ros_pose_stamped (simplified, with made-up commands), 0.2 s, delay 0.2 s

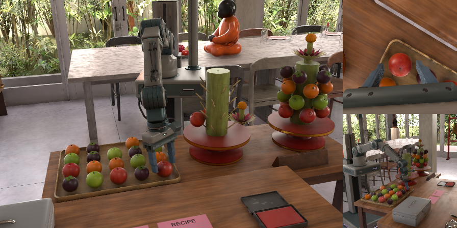R 760 70 50, 8 11 -99, 80 -61 0, 71. Base. Camera 1686 184 590, -93 -8 -37, -8 100 -2
pose: {position: {x: 0.7596, y: 0.0700, z: 0.0501}, orientation: {x: -0.894, y: -0.443, z: -0.061, w: 0.031}}
gripper: {position: 0.0712}
base: {forward: 0.0000, left: 0.0000, turn_left: 0.000}

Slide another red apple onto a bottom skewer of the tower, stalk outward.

pose: {position: {x: 0.7601, y: 0.0699, z: 0.0345}, orientation: {x: -0.894, y: -0.443, z: -0.062, w: 0.031}}
